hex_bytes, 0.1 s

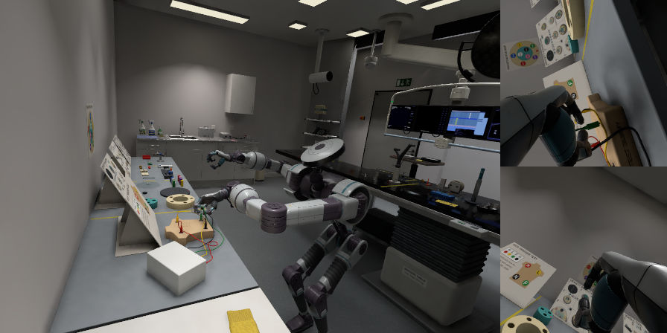R -258 404 1729, -69 60 -40, -51 -80 -31, 9, tips 24 37 133, 26 80 135, 9 55 93. L -220 573 1274, -26 37 -89, 96 1 -28, 4, tips 24 -41 133, 26 -76 135, 9 -54 93. Base. Camera 663, 2 22 97, 100 -9 0

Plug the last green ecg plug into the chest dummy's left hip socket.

800800800800800800EA9800800800800800800800800800800800800800800800FE28017DF8007FD82E804800800800800800800
